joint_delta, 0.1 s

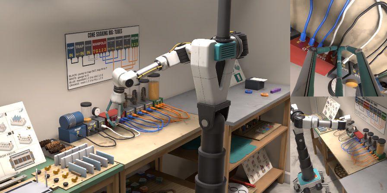R joints 78 20 -105 85 69 -65 -25, 659 -28 883, 19 2 -98, -12 99 0, 1, tips 0 -11 199, 3 2 200, -3 5 197. Torso joints 478. Base. Camera -891 1451 1634, 64 -72 -26, -75 -66 0

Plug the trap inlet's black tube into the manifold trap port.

R500499499500498499504527t500524490i469482482m521485488 B500500500
